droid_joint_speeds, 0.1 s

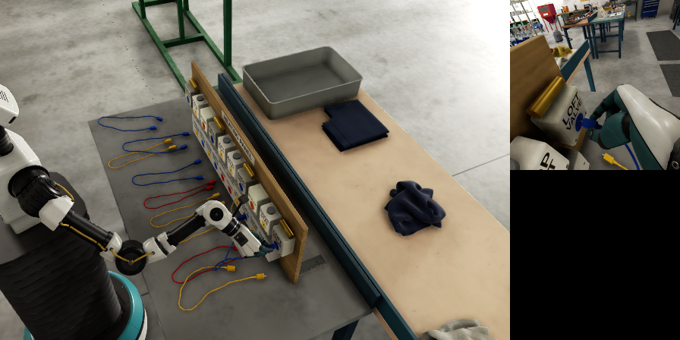R joints 30 44 77 -5 -76 114, 527 -672 198, 67 -24 -70, -33 -94 0, 3, tips 10 33 124, 16 57 126, 7 45 63, -10 43 56, -22 42 51. Torso joints 369. Base. Camera -140 -1274 1506, 48 50 -72, 75 -66 4

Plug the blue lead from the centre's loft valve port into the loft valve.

[0.38, -0.29, -0.42, -0.47, -0.13, 0.08, 1.00, 0.002, 0.012, -0.011, 0.000, -0.016, -0.015, 0.000, 0.000, 0.000, 0.000, 0.000, 0.000, 0.000, 0.000, 0.000, 0.000, 0.000, 0.000, 0.00]
